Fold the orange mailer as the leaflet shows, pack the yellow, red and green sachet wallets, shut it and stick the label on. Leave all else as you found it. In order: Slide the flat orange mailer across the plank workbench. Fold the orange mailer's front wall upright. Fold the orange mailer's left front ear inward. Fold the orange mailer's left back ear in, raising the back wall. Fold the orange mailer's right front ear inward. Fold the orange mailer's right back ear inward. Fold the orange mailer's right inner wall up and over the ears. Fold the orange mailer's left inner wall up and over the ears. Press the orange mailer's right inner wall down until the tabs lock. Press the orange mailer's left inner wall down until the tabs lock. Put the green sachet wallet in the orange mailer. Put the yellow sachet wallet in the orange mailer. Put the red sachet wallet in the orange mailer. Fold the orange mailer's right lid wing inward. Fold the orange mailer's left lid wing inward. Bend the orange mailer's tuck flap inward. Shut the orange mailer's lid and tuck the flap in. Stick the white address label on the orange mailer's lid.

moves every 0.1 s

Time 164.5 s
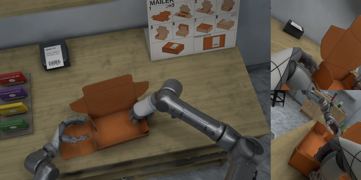C565 R502815358497600500404497472014t516535634i524564633m507565633r489565631e590763309 L440814348591531525527500404049t513482634i525417636m507417635r488416631e379798225

Rt503527490
Rt503527490
Rt503527490 Li500498500
Rt503527490 Lt498509501i501486498m500493500r500498500
Rt503527490 Lt496528499i501467493m500481498r500487499
Rt503527490 Lt494547488i500452482m500456487r500465493
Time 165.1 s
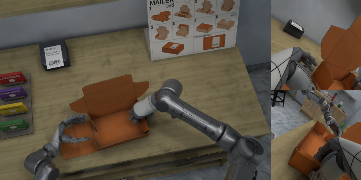C565 R502815358497600500404497472014t516535634i524564633m507565633r489565631e590763309 L440814348591531526527500404073t511494635i525401634m507409635r488412631e379799225

Rt503527490 Lt495544481i499458479m500451479r500455485
Rt503527490 Lt497528483m500466482r500461482
Rt503527490 Li500490492
Rt503527490 Lt500504496m500494495r500490492
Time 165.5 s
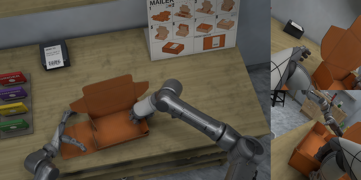C565 R502815358497600500404497472014t516535634i524565633m507565633r489565631e590763309 L440814348591531526527500404104t506538616i525359613m507361614r488362613e379799225

Rt503527490 Lt500502498i500498499r500494494
Rt503527490
Rt503527490 L506501497
Rt503527490 L519503489
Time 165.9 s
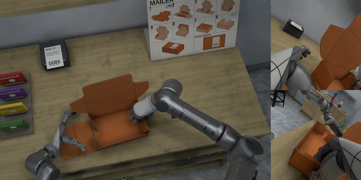C565 R502815358497600500404497472014t516535634i524564633m507565633r489565631e590763309 L441814347591531526527500404104t506539615i525357612m507358612r488357608e380799224

Rt503527490 L526504487
Rt503527490 L523503494
Rt503527490 L516501501
Rt503527490 L513501504
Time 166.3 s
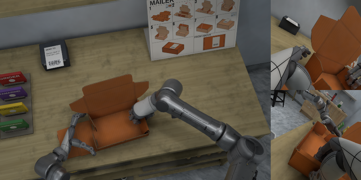C565 R502815358497600500404497472014t516535634i524565633m507565633r489565631e590763310 L450815344591531526527500404104t506539615i525357612m507358612r488357608e389804222

Rt503527490 L510500503
Rt503527490 L505500502
Rt503527490
Rt503527490
Rt503527490
Rt503527490
Rt503527490
Rt503527490 L499500500
Rt503527490
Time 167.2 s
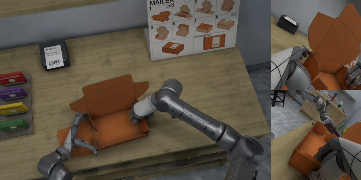C565 R502815358497600500404497472014t516535634i524565633m507565633r489565631e590763309 L453815345591531526527500404104t506539615i525357612m507358612r488357608e392805222

Rt503527490 L499501500
Rt503527490
Rt503527490
Rt503527490 Li500503502m500501501r500501502
Rt503527490 Lt500497502i500506506m500505505r500504505
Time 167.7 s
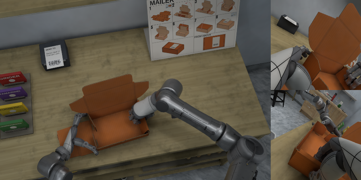C565 R502815358497600500404497472014t516535634i524565633m507565633r489565631e590763309 L453815345591531526527500404104t506539615i525359613m507358613r488358609e392805222

Rt503527490 L499500500t501493504i500509508m500508508r500508508
Rt503527490 Lt501492508i500510509m500510510r500510509
Rt503527490 Lt501489509i500506505m500511509r500511509
Rt503527490 Lt501487508i500500499m500511508r500511509
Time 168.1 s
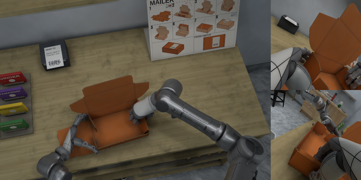C565 R502815358497600500404497472014t516535634i524564633m507565633r489565631e590763309 L452815345591531526527500404104t506534620i525366621m507369624r488370620e391804222

Rt503527490 Lt500492506i500504502m500500499r500505504
Rt503527490 Lt500493504i500504502r500501500
Rt503527490 Lt499492504i500505503m500498497r500501500
Rt503527490 Lt500492504m500501500
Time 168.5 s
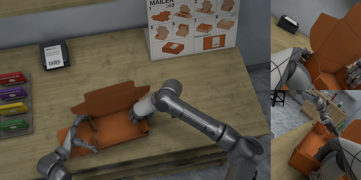C565 R502815358497600500404497472014t516535634i524564633m507565633r489565631e590763310 L452815345592531525527500404104t506533621i525369622m507368622r488371622e391804222

Rt503527490 Lt500492504
Rt503527490 L500500501t500493504
Rt503527490 Lt500493504i500501501
Rt503526490 Lt499493504r500502501
Rt503526490 Lt499493504
Rt503527490 Lt499493504
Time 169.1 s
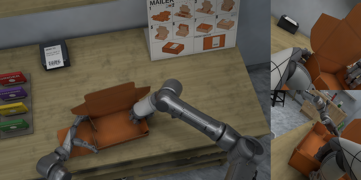C565 R502815358497600500404497472013t516535633i524564633m507565633r489565631e590763310 L452815344592531525526500404104t506532622i525369622m507369623r488371622e391804222

Rt503527490 Lt499493504
R499511499t502522493i499492498m500496499r500498500 Lt499494504
R499507500t501508498i500497499m500498500r500499500 Lt499494503r500503501
R499502501t500499500i500501500m500501500r500501500 Lt499494503
R499500500499500501500 Lt499493503
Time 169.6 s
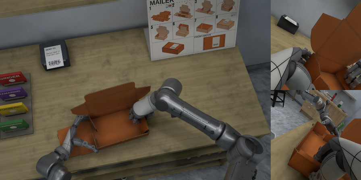C565 R501815359497600500404497472018t516532634i524566634m507566634r489566631e589763310 L452815345592531525526500404104t506531622i525369622m507369623r488372622e390804222

R499499498499499502500i500501500m500501500r500501500 Lt499494503r500502501
R499497496499499503500t500501499i500501500m500501500r500501500 Lt499494503m500501500
R498497495t500500499i500502500m500503500r500503500 Lt499495503
R497496495499499502500t500497499i500507500m500507500r500508500 Lt499496502
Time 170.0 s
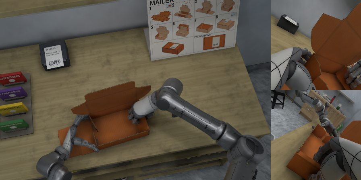C565 R501814358494600499405494471025t515527634i524568634m507569634r489568631e590763309 L452815345592532525526500404104t507528624i525369622m507370623r488373622e391804222

R497496495499499502500t500498499i500510501m500509501r500508500 Lt498497502r500502501
Rt500499499i500511501m500506501r500506500 Lt498497501i500502501m500501501r501500500
R500499498500500501500t500501500i500509501m500502501 Lt498497502i500504503m500503503
Ri500500501m500501501 Lt498496502i500505503m500504503r500501500
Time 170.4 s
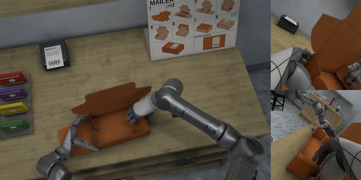C565 R500813357492600498405491470040t514522634i524581635m507576635r489576631e590764309 L452815345592531525527500404104t507527626i525370623m507370624r489373622e391804222

Rt501509499i500497500m500499500r500498500 Lt498494502m500505502
Rt502520496i500490499m500496499 Lt498493502i499505502
Rt503530492i499486497m500492498 Lt498492503
Rt502526493 Lt498492504m500504502r500499500
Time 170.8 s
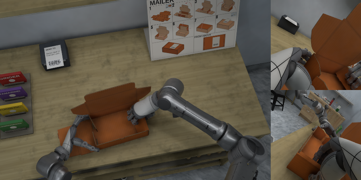C565 R501814357492600498405492470024t515531633i524570634m507571634r489574631e590764309 L452815345591532525527500404104t507527625i525371623m507371624r489374622e391804222

Rt501522494m500495499r500498501 Lt497492503i500505503
Rt500513497i500498500m500499500r500497501 Lt497491504
Rt499508498i501502501m500502501 Lt497491503r500501500
Rt499505499i501504501m500503501 Lt497490504i500504502
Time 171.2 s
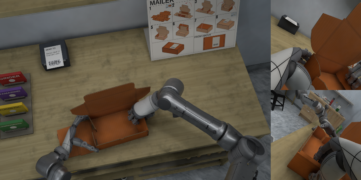C565 R501814357492600498405492470022t515532633i524569634m507570634r489571632e591764309 L451815345591532525527500404104t507529625i525371624m507372625r489373622e390804222

Rt499507498 Lt497490504
R498501498500500499500t500518494i499495498m500498499 Lt497492504
R499503499t502530489i499488496m499494498 Lt497492503
R500504499501500498500t502531488i499487496m499493498 Lt497491504
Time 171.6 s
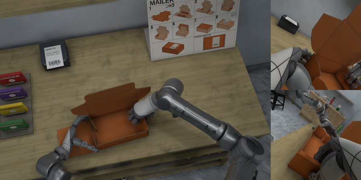C565 R501815357493600498405493471016t516535632i524566633m506568633r489571632e590764309 L451815345592532525526500404104t507529625i525371624m507372625r489373622e390804222

R499504498t502531488i499489497m500493498r500499500 Lt497492503
R498504498501500499500t501526490i499491498m500495499r500497500 Lt497491504r500501501
R498504498500500499500t500525490r500496500 Lt497491503i500503501
R498506498500500498500t500523491i499494498m500498500 Lt497491503m500502500r500502501
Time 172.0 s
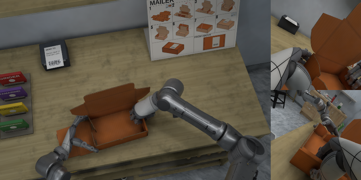C565 R502815358495600499404495471004t517541631i524561632m506563632r489568632e590763309 L451815345591532525526500404104t506529624i525372624m507372625r488373622e390804222

R498507498500500498500t499522491 Lt496491503r500503502
R498509498501500498500t502522490i499493497 L504500501501499499500t496493503m500503501
R499511498500500498500t502522490 Lt496494502r501505502
R500511498500500498500t502521491 Lt496493502r501505502
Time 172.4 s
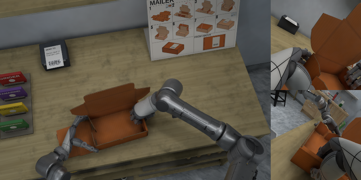C565 R503816358498600500404498471003t518543630i524563632m506564633r489567632e590763309 L451815345592531525526500404104t507528625i524371624m507371625r488373623e390804222

R500512498500500498500t501521491 Lt496492503
Rt501520491 Lt495493502
Rt501520491 Lt495494502
Rt501520491 Lt495493502
Rt501520492 Lt495493502
Rt501520492 Lt495493502
Rt501520491 Lt495494502
Rt501520491 Lt495494502m500504501
Rt501520491 Lt495494502
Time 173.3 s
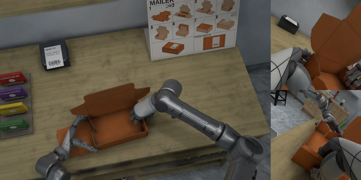C565 R503818358500600500404500471004t518544630i524563632m506564633r489567632e590764309 L451815345592531525526500404104t507528625i525371623m507371625r489373623e390804222

R500508498t501520491 Lt495493503i500503502
R500511498t501520491 Lt495493503m500503501
R499514498t501520491 Lt495492503
R499514498t501520492 Lt496492503
Rt501520492 Lt495492503
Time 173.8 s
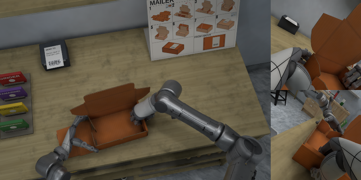C565 R503819358500600500404500471004t518544630i524564632m506565633r489567632e589764309 L451815345592531525526500404104t506529624i525371624m507372625r489373623e390804222

R499505498t501520492 Lt495492503
R499502498t501520491 Lt495492503
R499501498t501520491 Lt495492503
Rt501520491 Lt495492503
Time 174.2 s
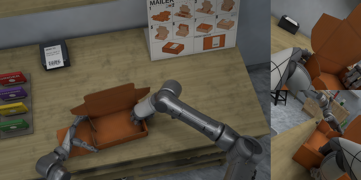C565 R503819358500600500404500471004t518544631i524564633m506565633r489567632e589764309 L451815345592531525527500404104t506529624i525371624m507372625r489373623e390804222

Rt502522490i499488496m500493498r500497500 Lt495492503r500504502
Rt502522490 Lt495492503
Rt502522490 Lt496494503i500502501m500502501r500503502
Rt502523490r500494498 Lt499498501i500501500m500501500r500501501
Rt502523489r500496498 Lt500501500i500499500m500500499r500500499
Rt502524489i499489496 Lt500501499i500499499m500499499r500499499
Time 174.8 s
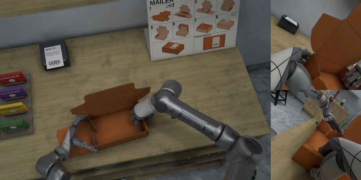C565 R503819358500600500404500471004t518543631i524563633m507564634r489564632e589764309 L451815345592531525526500404104t506529625i525370624m507371625r488372623e390804222

Rt502524489 Lt500502498i500499499m500499499r500499499
Rt502524489r500496499 Lt500502498i500499499m500499499r500499499
Rt502524489 Lt500501496i500497498m500497498r500497498
Rt502524489 Lt500504494i500494495m500493494r501496496
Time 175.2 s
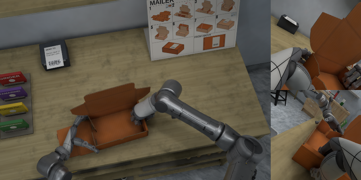C565 R503819358500600500404500471004t518544631i524563633m507564634r489564632e589764309 L452816345592531525527500404104t506533621i525368622m507369623r488370621e391804222

Rt502524489r500497499 Lt500506491i500491491m500490491r501490491
Rt502524489r500498499 Lt500507492i500491491m500490491r500492493
Rt502524489 Lt500507492r500492493
Rt502523489r500497499 Lt499508492r500495495
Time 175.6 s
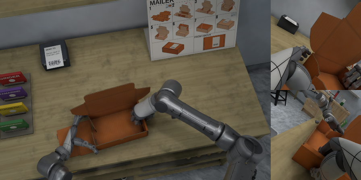C565 R503819358500600500404500471003t518544631i524563633m507564634r489564632e589764309 L452816345592531526527500404104t506536617i525358612m507358613r489360612e391804222

Rt502523489i498488496r500496498 Lt500506494
Rt502523489 Lt500504497
Rt503523489 Lt500502499
Rt503523489 Lt500501499
Rt503524489r500497499
Rt503524489 L496499498
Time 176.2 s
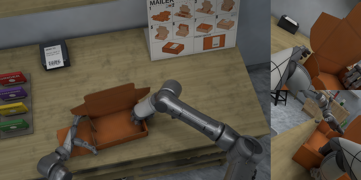C565 R503819358500600500404500471003t518544631i524563633m507564634r489564631e589764309 L452816345592531526527500404104t506539615i525357612m507357612r489357609e391805222

Rt503524489 L492498497
Rt503523489 L486496495
Rt503524489 L481492493
Rt503524489 L473486491
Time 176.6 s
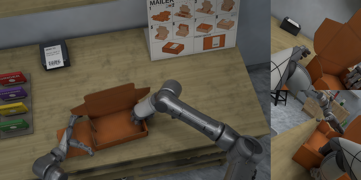C565 R503819358500600500404500471003t518544631i524563633m507564634r489564631e589764309 L447814343591531526527500404104t506539615i525357612m507357612r489357609e386803220

Rt503524489i499488495 L468483490
Rt503523489 L477487492
Rt503524489 L490494496
Rt503524489 L499498499
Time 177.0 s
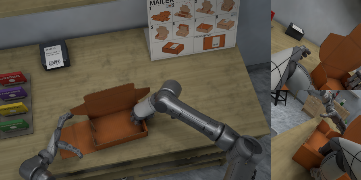C565 R503819358500600500404500471003t518544631i524563633m507564634r489564631e589764309 L438809340591531526527500404104t506539615i525357612m507357612r489357609e378798217

Rt503524489
Rt503523489
Rt503523489m499493497
Rt503523489
Rt503523489 L500499499
Rt503523489
Rt503523489
Rt503523489
Rt503523489r500498500
Rt503523489 Lt500500501i500501501m499501500
Rt503523489r500497499 Lt500495505i497507508m499514505r499507504
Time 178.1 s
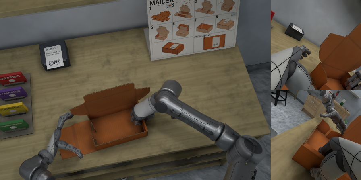C565 R503819358500600500404500471003t518544631i524563633m506564634r489564632e589764309 L438809340592531526527500404104t506539615i525358612m507357612r489357609e377798217

Rt503523489i499487495r500498499 Lt501486511i494516515m498556507r498544513
Rt503523489 Lt502479514i493524518m499584484r499584495
Rt503524489 Lt503477513i495521514m501572466r501584466
Rt503524489r500497499 Li497515508m500537466r501549455
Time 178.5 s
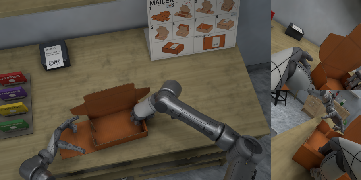C565 R503819358500600500404500471003t518544631i525563633m506564634r488565632e589764309 L438809340592531526527500404092t508518630i518380631m505441601r487440605e377798217

Rt503524489 Lr501516471
Rt503524489 Lm501502493r501503489
Rt503524489i498487495 Lm501502496r501501494
Rt503524489 L500499499501502503500t501495501i500504501r501501495
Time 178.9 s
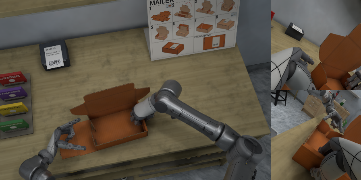C565 R503819358500600500404500471003t518544631i524563633m506564634r488564632e589764309 L438809340592531526527500404075t509510633i516387634m507452582r489456574e377798217

Rt503524489 L500497499504506508500t501491501i500507502
Rt503524489 L500495499507509512500t502489501i500509501
Rt503524489 L500494499508510514500t502490500i500510500
Rt503524489r500498500 L500494499508511514500t502490499i500510500
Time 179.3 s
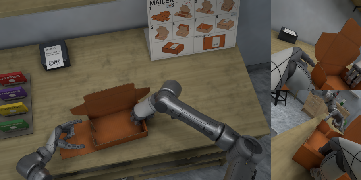C565 R503819358500600500404500471003t518544631i524563633m506564634r488564632e589764309 L438808340589541520518510402059t510500634i516397636m507453581r490457571e369792222

Rt503524489 L500494499507511514500t502491495i500510497
Rt503524489 L500494499507511514500t502490493i500510494
Rt503524489r501500500 L501494499507510514500t503491490i500510491
Rt503524489 L501494499508510514500t502492493i500509491
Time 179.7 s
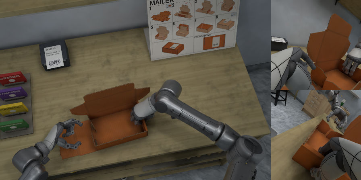C565 R503819358500600500404500471003t518544632i524563633m506564634r489565632e589764309 L438807340580559512497523403036t513485627i516413629m507453581r490457571e359783229

Rt503524489 L501494499508511514500t501497496i500504495e480474521
Rt503524488r500499500 L501494499507511514500t500499498i500504497e481473522
Rt503524488 L501494499507511514500t500500499i500502499
Rt503524488 L502494498507511514500
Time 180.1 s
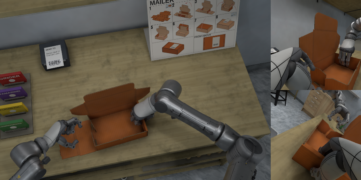C565 R503819358500600500404500471003t518544631i524564633m506564634r489565633e589764309 L438805339568573508476531408029t514482622i516419624m507453581r490457571e352773237

Rt503523489r499500500 L502495498507510514500t500498501
Rt503523489 L502495498508510513500t500497501i501504499m500500499
Rt503523489 L501495498508511513500t500499500i500501500
Rt503523489 L502494498507511514500i500501500
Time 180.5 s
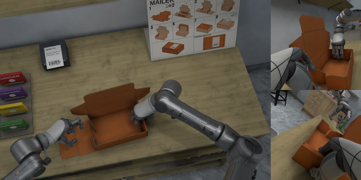C565 R503819358500600500404500471003t518544631i524564633m506564634r488565633e589764309 L438804339553584507457535417026t515479623i517422623m507453580r490457571e348766243

Rt503523489 L502495498507510514500t500500499i499498500
Rt503523489 L502495498508510514500i500498500
Rt503523489 L502495498508511514500
Rt503523489 L502495498507511514500
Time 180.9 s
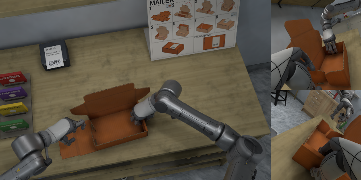C565 R503819358500600500404500471003t518544631i524564633m506564634r488565633e589764309 L438803338536593511438532429027t515480622i517419623m507453580r490457571e347760249

Rt503523489 L502495498507510514500
Rt503523489 L502495497507510514500
Rt503523489 L502495497508510514500
Rt503523488 L502496497507511514500
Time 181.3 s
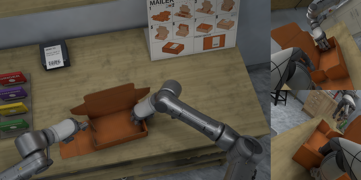C565 R503819358500600500404500471003t518544631i524564633m506564634r488565633e589764309 L438801338518597517422525442027t515480622i517419623m507453580r490457571e346755254

Rt503523488 L502496497507511514500
Rt503523488 L502496498507510514500
Rt503523489 L502497497508510514500
Rt503523489 L503497498508510514500
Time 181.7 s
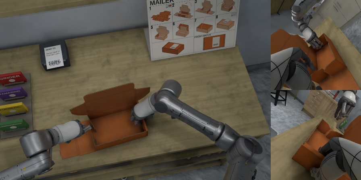C565 R503819358500600500404500471003t518544631i524564633m506564634r488565633e589764309 L438800337502597526410513457027t515480622i517419623m507453580r490457571e347751259

Rt503523489 L505498500507510514500
Rt503523489 L513502506506509511500
Rt503523489 L526507518504506507500
Rt503523489 L529515524502503504500
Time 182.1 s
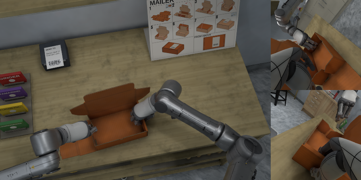C565 R503819358500600500404500471003t518544631i524563633m506564634r488565633e589764309 L441800340491593535405502469027t515480622i517419623m507453580r490457571e352751268

Rt503523489 L520523519
Rt502523489i498486494r501499499 L507527511
Rt502523489 L497527504
Rt502523489r500498499 L489521500
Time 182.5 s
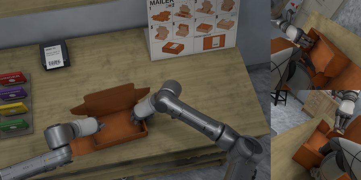C565 R503819358500600500404500471003t518544631i524563633m506564634r489565632e589764309 L448810347489593535404500470027t515480622i517419623m507453580r490457571e359758272

Rt502523489r500497499 L484510496
Rt502523489 L481502494
Rt502523489 L480500493
Rt502523489r500498500 L484500494
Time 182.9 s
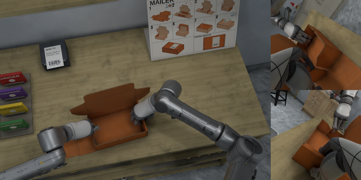C565 R503819358500600500404500471003t518544631i523563633m506564634r489565632e589764309 L440814346489593536404500470027t515480622i517419623m507453580r490457571e355757267

Rt502523489
Rt502523489r500499500 L501497499
Rt502523489r500501500 L511494501
Rt502523489 L514487499498500498500
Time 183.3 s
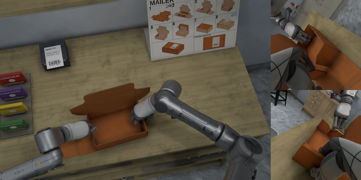C565 R503819358500600500404500471003t518544631i523563633m506564634r489565632e589764309 L439814345489593536404500470027t515480622i517419623m507453580r490457571e354756267

Rt502523489 L510477495495501493500
Rt502523490i499487495r500495498 L501471491493501489500
Rt502523490r500494498 L489475489492502486500
Rt502523489r500495498 L479481488491503484500
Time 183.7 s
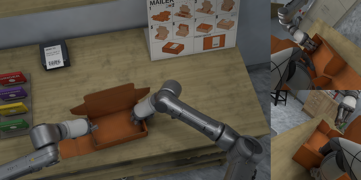C565 R503819358500600500404500471003t518544631i523563633m506564634r489564632e589764309 L442804342503596528405511472027t515480622i517419623m507453580r490457571e350748266

Rt502523489r500497499 L471487488490503483500
Rt502523489 L468490488490502483500
Rt502523489 L468491489490502484500
Rt502523489i499486495 L475491490492502486500
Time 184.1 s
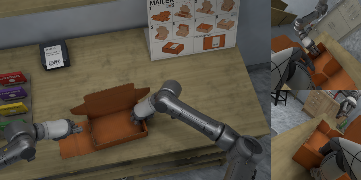C565 R503819358500600500404500471003t518544631i523563633m506564634r489564632e589764309 L432800337523596516408527472027t515480622i517419623m507453580r490457571e341734259

Rt502523489 L488494494
Rt502523489
Rt502523488 L500499500499501500500
Rt502523488
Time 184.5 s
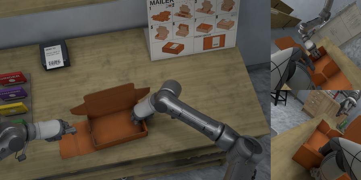C565 R503819358500600500404500471003t518544631i524563634m506564634r489564632e589764309 L427798335532594510410534472027t515480622i517419623m507453580r490457571e340735257

Rt502523489m500492496
Rt502523489i499486494r500498499 L494505497500500499500
Rt502523489 L481515493501500498500
Rt502523489 L473526491501500497500
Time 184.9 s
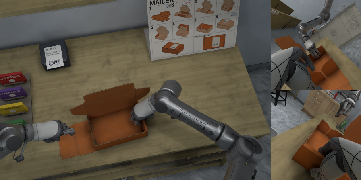C565 R503819358500600500404500471003t518544631i524563633m506564634r489564632e589764309 L425799335534594510410535473027t515480622i517419623m507453580r490457571e339737254

Rt502523489m500493497r500497499 L475535492501500496500
R501503499500500502500t502524489 L484537495501500496500
R504503500498500508500t502524489 L493533498e508524498
R506503500496500512500t502524489 L500526500e508517503
